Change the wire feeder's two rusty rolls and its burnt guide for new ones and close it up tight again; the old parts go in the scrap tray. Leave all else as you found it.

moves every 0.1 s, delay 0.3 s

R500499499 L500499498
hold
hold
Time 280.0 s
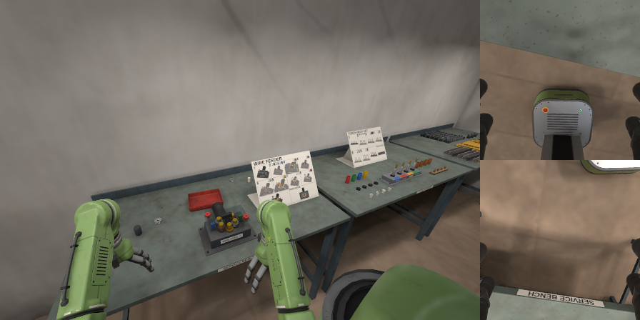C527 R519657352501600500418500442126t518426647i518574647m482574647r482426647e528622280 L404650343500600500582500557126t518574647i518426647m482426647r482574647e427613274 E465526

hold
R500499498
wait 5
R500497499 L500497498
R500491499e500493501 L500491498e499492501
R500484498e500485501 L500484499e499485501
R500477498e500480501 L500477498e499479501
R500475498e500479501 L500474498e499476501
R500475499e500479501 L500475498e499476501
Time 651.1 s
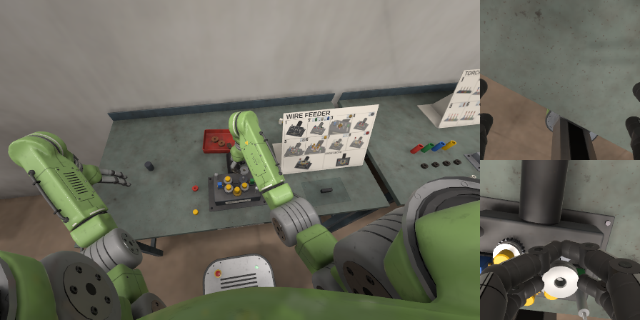C558 R498672350499600501595500531000t518496646i518507646m482523647r482477646e529623283 L377655313499600501579500561126t518574647i518426647m482426647r482574647e426614261 E492558

hold
hold
hold
hold
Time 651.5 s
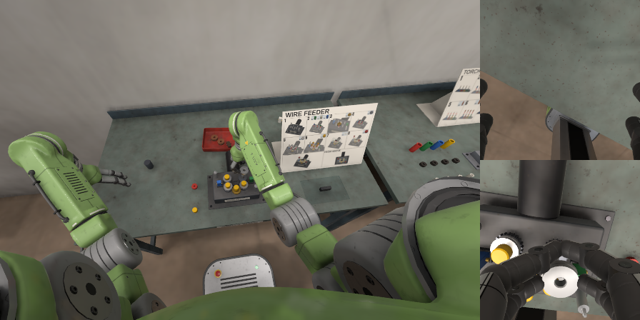C558 R498672349500600501595500531000t518496646i518507646m482523647r482477646e530623280 L377656312500600500579500561126t518574647i518426647m482426647r482574647e427614257 E492558

hold
hold
hold
hold
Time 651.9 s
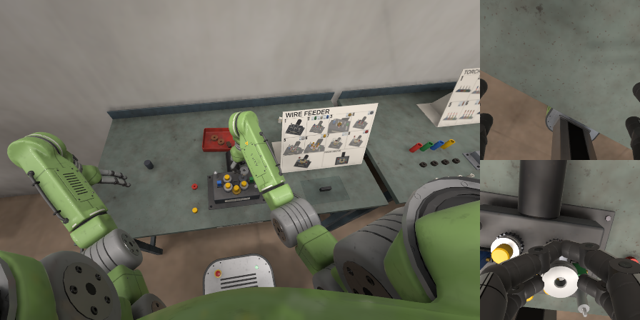C558 R498672349500600501595500531000t518496646i518507646m482523647r482477646e530623280 L377655312500600501579500561126t518574647i518426647m482426647r482574647e427614257 E492558

hold
hold
hold
R501499498
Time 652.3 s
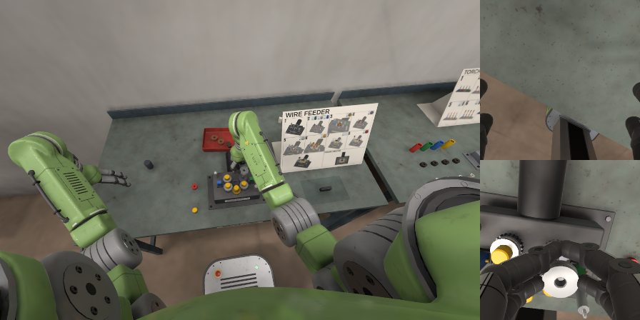C558 R498672349500600501595500531000t518496646i518507646m482523647r482477646e530623280 L377656312500600500579500561126t518574647i518426647m482426647r482574647e428614257 E492558

hold
hold
hold
hold
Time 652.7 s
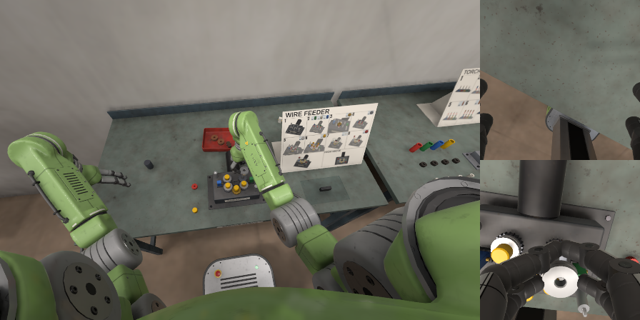C558 R498672349500600501595500531000t518496646i518507646m482523647r482477646e530623280 L377655312500600500579500561126t518574647i518426647m482426647r482574647e427614257 E492558

hold
hold
hold
hold
hold
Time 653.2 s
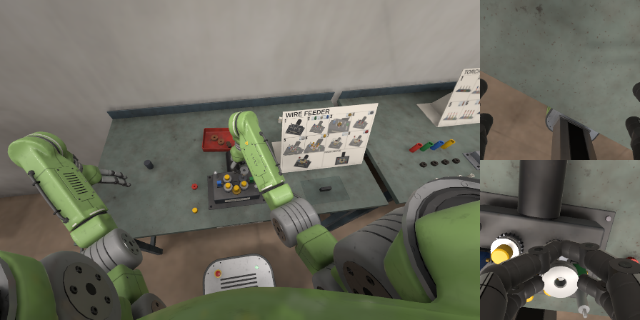C558 R498672349500600501595500531000t518496646i518507646m482523647r482477646e530623280 L377656312500600500579500561126t518574647i518426647m482426647r482574647e428614257 E492558

hold
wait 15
R500503499
R499507499
R498510498
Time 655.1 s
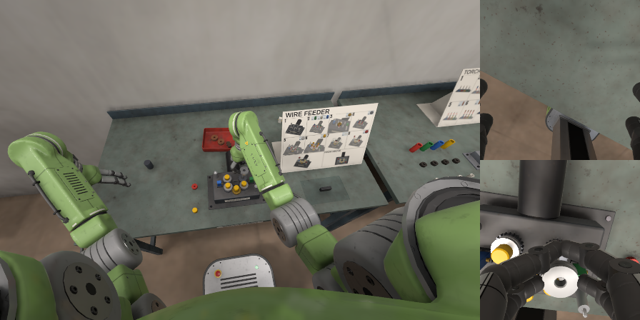C558 R498672349500600501595500531000t518496646i518507646m482523647r482477646e530623280 L377656312500600500579500561126t518574647i518426647m482426647r482574647e427614257 E492558

R498511498
R499510498
R500508498
R500505499
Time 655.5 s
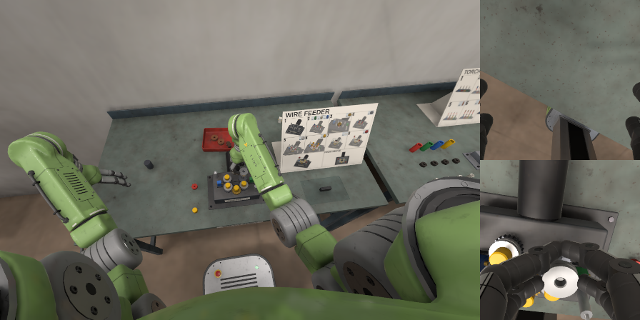C558 R497675349500600501595500531000t518496646i518507646m482523647r482477646e530624280 L377656312500600500579500561126t518574647i518426647m482426647r482574647e427614257 E492558

R501503499
R501501499
hold
hold
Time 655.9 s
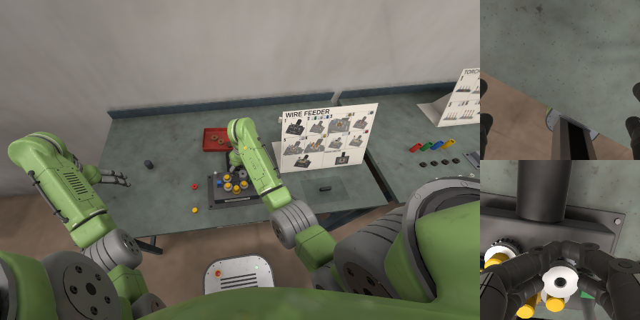C558 R497679349500600501595500531000t518496646i518507646m482523647r482477646e530625279 L377656312500600500579500561126t518574647i518426647m482426647r482574647e427614257 E492558

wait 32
R501500499
R501501500
R501501500
R500501499
R500501499
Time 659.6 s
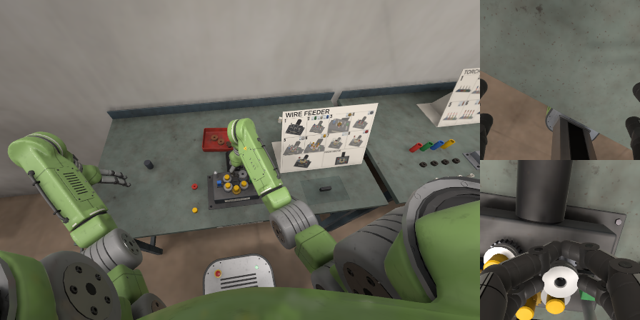C558 R497680349500600501595500531000t518496646i518507646m482523647r482477646e530626279 L377656312500600500579500561126t518574647i518426647m482426647r482574647e427614257 E492558

hold
R501501499
R501501500
R501501500
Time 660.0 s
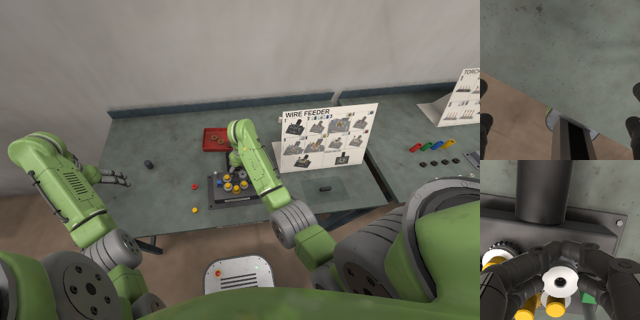C558 R496680349500600501595500531000t518496646i518507646m482523647r482477646e530626279 L377656312500600500579500561126t518574647i518426647m482426647r482574647e427614257 E492558

R501502499m500474490
R501504498
R501504499
R500503500
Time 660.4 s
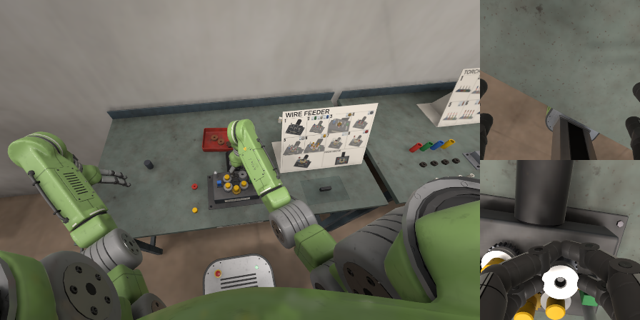C558 R496681349500600501595500531000t518496646i518507646m482523647r482477646e530626280 L377656312500600500579500561126t518574647i518426647m482426647r482574647e427614257 E492558

R500503500
R501499499
hold
R500499500
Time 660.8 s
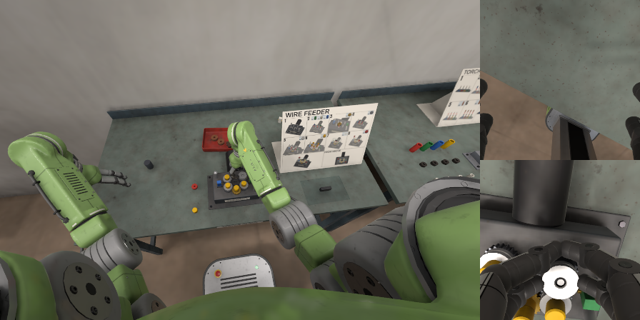C558 R496683349500600501595500531000t518496646i518507646m482523647r482477646e530627279 L377656312500600500579500561126t518574647i518426647m482426647r482574647e427614257 E492558

hold
hold
hold
hold
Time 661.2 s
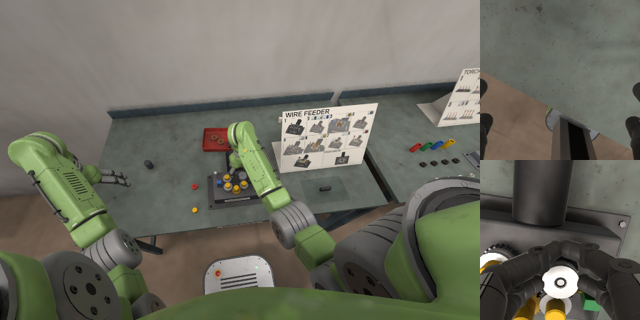C558 R497683349500600501595500531000t518496646i518507646m482523647r482477646e530627279 L377656312500600500579500561126t518574647i518426647m482426647r482574647e427614257 E492558

hold
hold
hold
hold
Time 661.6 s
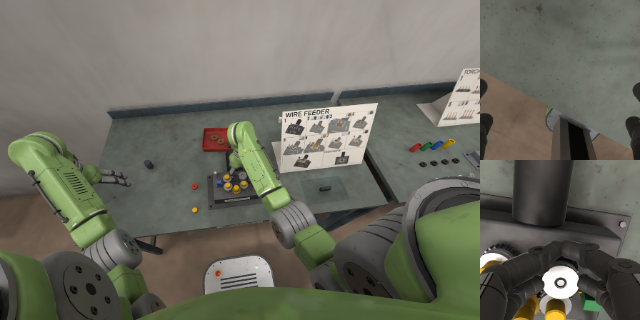C558 R496683349500600501595500531000t518496646i518507646m482523647r482477646e530627279 L377656312500600500579500561126t518574647i518426647m482426647r482574647e427614257 E492558

hold
hold
hold
hold
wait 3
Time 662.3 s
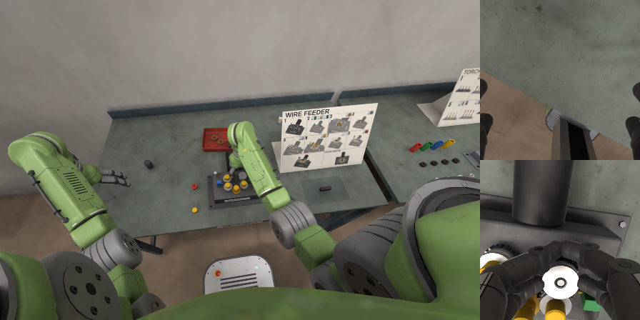C558 R496683349500600501595500531000t518496646i518507646m482523647r482477646e530627279 L377656312500600500579500561126t518574647i518426647m482426647r482574647e427614257 E492558

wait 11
R501499499
hold
R502501498
hold
R502502498
R501502499
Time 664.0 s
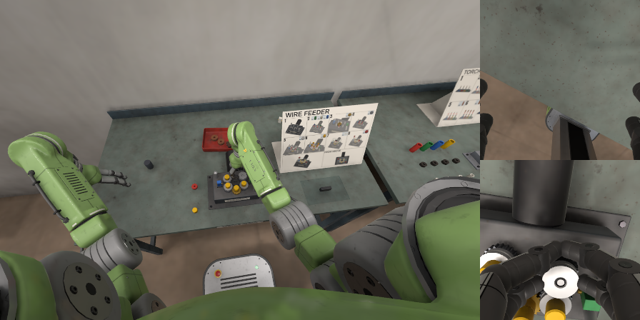C558 R497683349500600501595500531000t518496646i518507646m482523647r482477646e530627279 L377656312500600500579500561126t518574647i518426647m482426647r482574647e427614257 E492558

R501502499
R501501499
R501501499
R501502499
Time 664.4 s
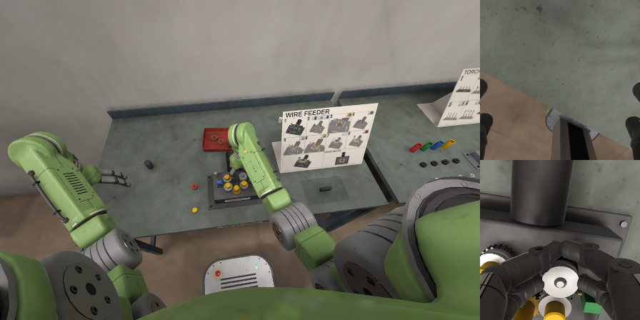C558 R497684348500600501595500531000t518496646i518507646m482523647r482477646e531627279 L377656312500600500579500561126t518574647i518426647m482426647r482574647e428614257 E492558

hold
R501500500
R501500500
hold
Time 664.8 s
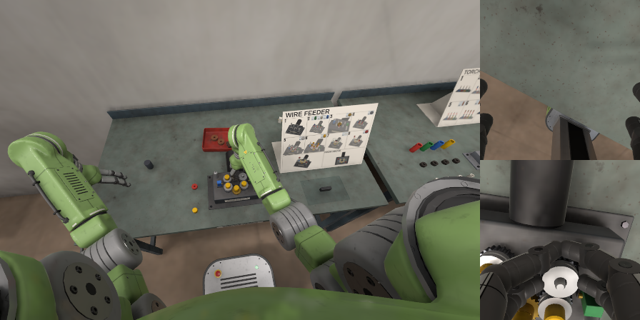C558 R497685348500600501595500531000t518496646i518507646m482523647r482477646e531628279 L377656312500600500579500561126t518574647i518426647m482426647r482574647e428614257 E492558

R501501499
hold
R501501500
R500502500
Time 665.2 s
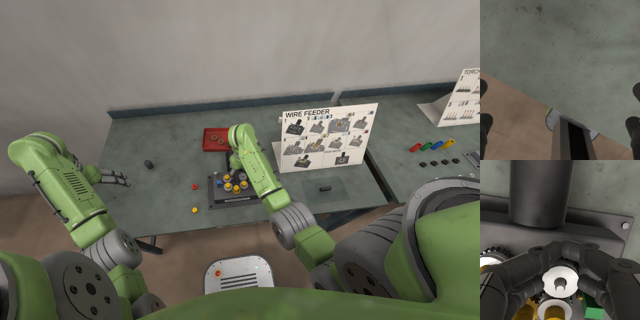C558 R497685349500600501595500531000t518496646i518507646m482523647r482477646e530628279 L377656312500600500579500561126t518574647i518426647m482426647r482574647e428614257 E492558

hold
R501500500
hold
R501500499
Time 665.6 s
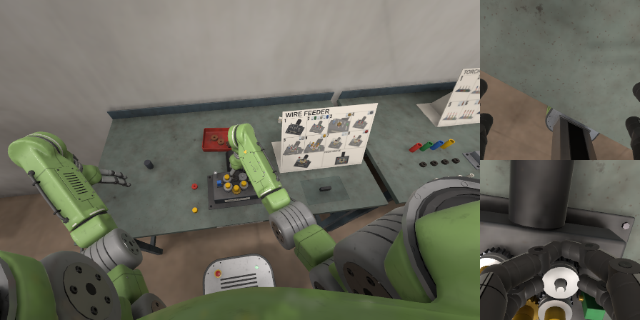C558 R496686349500600501595500531000t518496646i518507646m482524647r482477646e530628280 L377656312500600500579500561126t518574647i518426647m482426647r482574647e427614257 E492558

hold
hold
hold
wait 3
Rt500515492i500477487
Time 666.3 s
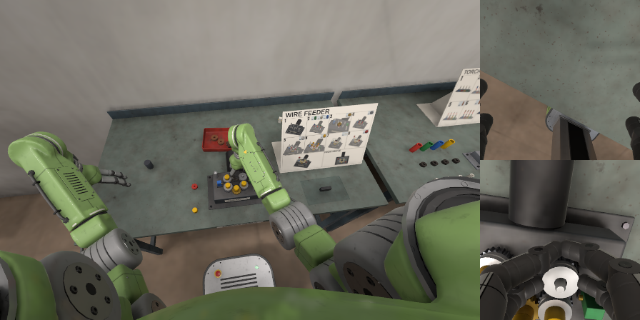C558 R497686349500600501595500531000t518496646i518507646m482524647r482477646e530628279 L377656312500600500579500561126t518574647i518426647m482426647r482574647e427614257 E492558

Rt500505496i500487493m500482494r500518494
Rt500487500i500508499m500496498r500503499
Rt500475501i500523501m500506500r500493501
Rt500476501i500525501m500507500r500492500
Ri500518501m500508500r500492500
Rm500504500r500496500
Rm500501500r500499500
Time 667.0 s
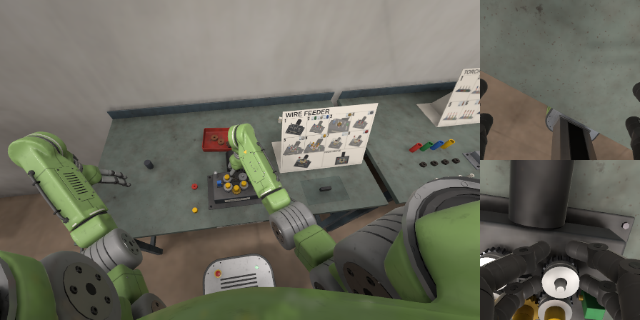C558 R497686349500600501595500531024t518478647i518519646m482526646r482474647e530628279 L377656312500600500579500561126t518574647i518426647m482426647r482574647e427614257 E492558

hold
hold
R502493499
R502485499
R500476499
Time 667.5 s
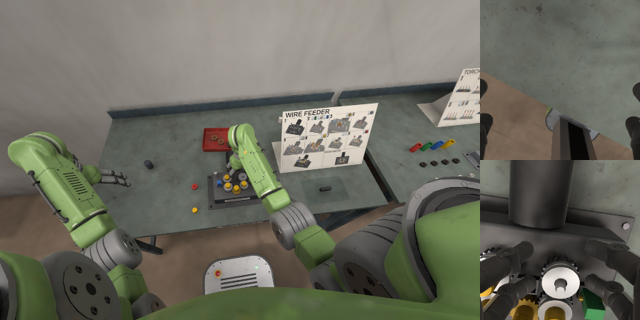C558 R497686349500600501595500531046t518469646i518531646m482531647r482468647e530628279 L377656312500600500579500561126t518574647i518426647m482426647r482574647e427614257 E492558

R498471498
R490475494
R481482491
R476490488500499500500
